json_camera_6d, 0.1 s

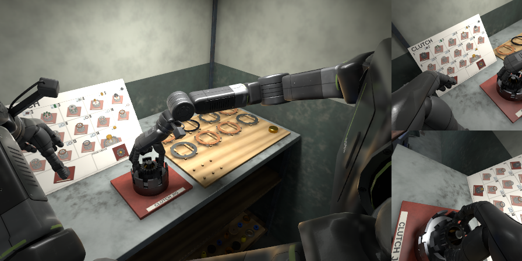R -148 112 783, -2 85 53, -98 9 -19, 45, tips 15 16 124, 25 76 125, 5 77 125, -10 43 56, -22 42 51. L -296 60 533, 27 71 64, 52 46 -73, 96, tips 15 12 123, 21 -106 124, 4 -106 125, -13 -107 122, -28 -104 102. Base. Camera 1349, 2 -85 -52
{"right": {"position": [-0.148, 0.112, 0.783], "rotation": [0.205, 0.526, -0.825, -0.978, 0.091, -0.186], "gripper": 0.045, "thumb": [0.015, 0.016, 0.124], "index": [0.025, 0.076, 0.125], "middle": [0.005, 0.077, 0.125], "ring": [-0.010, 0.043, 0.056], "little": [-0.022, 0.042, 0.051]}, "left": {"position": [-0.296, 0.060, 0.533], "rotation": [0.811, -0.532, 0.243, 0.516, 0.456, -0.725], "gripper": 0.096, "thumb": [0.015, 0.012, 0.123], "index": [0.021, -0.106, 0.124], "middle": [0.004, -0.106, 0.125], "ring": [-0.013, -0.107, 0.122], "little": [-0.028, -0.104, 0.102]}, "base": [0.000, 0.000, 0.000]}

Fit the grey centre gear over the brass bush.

{"right": {"position": [-0.147, 0.111, 0.782], "rotation": [0.205, 0.527, -0.825, -0.978, 0.091, -0.185], "gripper": 0.046, "thumb": [0.015, 0.015, 0.124], "index": [0.025, 0.077, 0.125], "middle": [0.006, 0.077, 0.125], "ring": [-0.010, 0.043, 0.056], "little": [-0.022, 0.042, 0.051]}, "left": {"position": [-0.296, 0.060, 0.532], "rotation": [0.811, -0.532, 0.244, 0.516, 0.455, -0.725], "gripper": 0.096, "thumb": [0.015, 0.012, 0.123], "index": [0.021, -0.106, 0.124], "middle": [0.004, -0.106, 0.125], "ring": [-0.013, -0.107, 0.122], "little": [-0.028, -0.104, 0.102]}, "base": [0.000, 0.000, 0.000]}
